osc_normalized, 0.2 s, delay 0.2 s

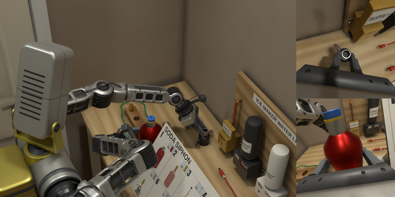R 478 128 127, 97 -6 -24, -6 -100 0, 92. L 714 123 65, 48 -35 -81, -58 -81 0, 26. Base. Camera -150 -1076 1450, 35 69 -64, 89 -46 -1

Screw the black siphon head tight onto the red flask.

[0.000, 0.000, 0.000, 0.000, 0.000, 0.000, -0.48, -0.032, 0.021, 0.110, 0.033, 0.001, -0.036, 0.71, 0.000, 0.000, 0.000]
